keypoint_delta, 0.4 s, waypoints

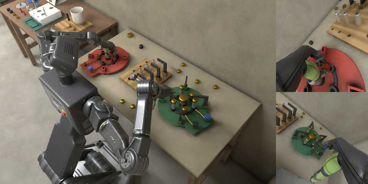R 59 927 735, 0 100 1, 73 -1 69, 96, tips 15 -12 123, 21 106 124, 4 106 125, -13 107 122, -28 104 102. L -260 1157 1353, 2 100 0, -89 2 -46, 15, tips 15 -31 124, 23 -62 125, 6 -61 125, -10 -43 56, -22 -42 51. Base. Camera 2082, -4 76 65, 100 6 0

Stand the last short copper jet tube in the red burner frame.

R500500500501500500500500500 L501505500513499507487499494t503476491i498513495m499511495r500500500l501501501 B500500500
